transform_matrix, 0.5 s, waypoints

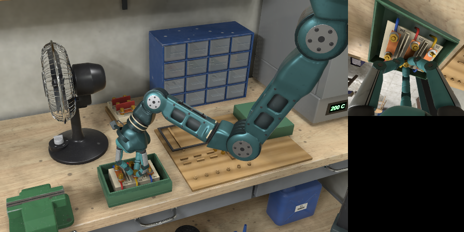R 493 153 76, -1 0 -100, -64 -77 1, 12, tips 0 -13 153, 12 7 154, -15 8 153. Base. Camera -112 836 833, 48 -70 -53, -82 -57 2
matrix: 0.767 -0.642 -0.010 0.493 -0.642 -0.767 0.001 0.153 -0.008 0.006 -1.000 0.076; gripper: 0.012; thumb: 0.000 -0.013 0.153; index: 0.012 0.007 0.154; middle: -0.015 0.008 0.153
base: 0.000 0.000 0.000

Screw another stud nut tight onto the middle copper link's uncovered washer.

matrix: 0.998 0.056 0.003 0.492 0.056 -0.998 -0.002 0.154 0.003 0.003 -1.000 0.076; thumb: 0.000 -0.009 0.153; index: 0.012 0.006 0.153; middle: -0.011 0.006 0.153
